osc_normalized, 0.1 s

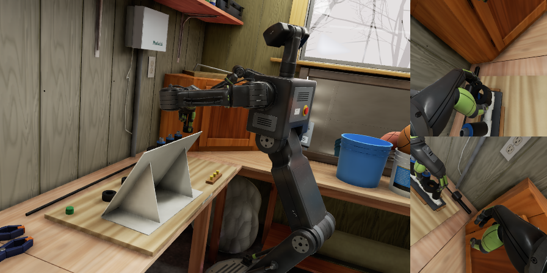R 518 -206 331, 0 0 -100, 83 56 0, 35, tips 15 22 124, 24 72 126, 6 72 126, -10 40 66, -22 39 60. L 493 43 214, 0 0 -100, -81 59 0, 46, tips 15 -17 124, 24 -78 125, 6 -78 125, -10 -43 56, -22 -42 51. Base. Camera -572 1315 584, 58 -78 -24, -78 -62 12

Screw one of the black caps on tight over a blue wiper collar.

[0.000, 0.000, 0.000, 0.000, 0.000, 0.000, 0.28, 0.000, 0.000, 0.000, 0.000, 0.000, 0.000, 0.000, 0.000, 0.000, 0.000, 0.000, 0.000, 0.000, 0.000, 0.000, 0.085, 0.044, 0.004, -0.003, -0.003, 0.104, 0.35, 0.000, 0.000, 0.000, 0.000, 0.000, 0.000, 0.000, 0.000, 0.000, 0.000, 0.000, 0.000, 0.000, 0.000, 0.000, 0.000, 0.000, 0.000]
